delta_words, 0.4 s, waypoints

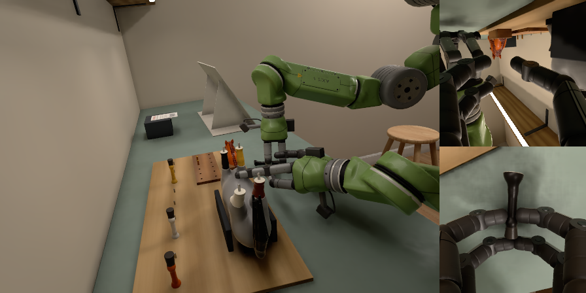R 119 348 651, 2 100 0, 18 0 98, 6, tips 18 -11 131, 18 10 130, -18 7 130, -18 -5 130. L 83 280 520, -62 22 76, -78 -8 -62, 21, tips 18 4 145, 18 -33 147, -18 -33 146, -18 106 125. Base. Camera 359, -5 38 92, 99 12 0

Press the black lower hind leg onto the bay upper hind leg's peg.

R left 1 down 10 tipaway 0 close 6t500509495i501489494m500488492r500512492 L right 2 down 14 tipaway 2 tipright 4 open 1t500500500i500500500m500500500r500500499 B500500500
